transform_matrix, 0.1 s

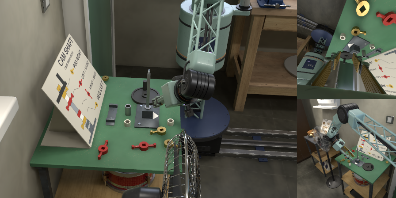R 774 -229 111, -66 -27 -70, 36 -93 2, 54. Camera 1955 -280 979, -81 -1 -59, -3 100 3
matrix: 0.657 0.357 -0.664 0.774 0.239 -0.934 -0.265 -0.229 -0.715 0.015 -0.699 0.111; gripper: 0.054

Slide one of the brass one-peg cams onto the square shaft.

matrix: 0.804 0.049 -0.592 0.785 0.041 -0.999 -0.027 -0.230 -0.593 -0.002 -0.805 0.100
